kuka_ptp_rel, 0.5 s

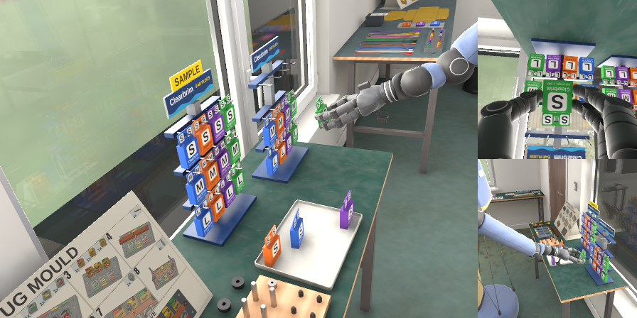R joints 56 72 -104 103 24 -20 -13, 796 -488 191, 89 17 -43, -19 98 0, 49, tips 0 -36 177, 15 36 178, -15 36 178. Torso joints 916. Base. Camera 325 494 692, 57 -65 -50, -80 -59 -13

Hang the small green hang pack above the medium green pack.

PTP_REL {A1 12.36, A2 2.04, A3 3.13, A4 -2.59, A5 -24.42, A6 2.36, A7 10.11}
GRIP(34.1)
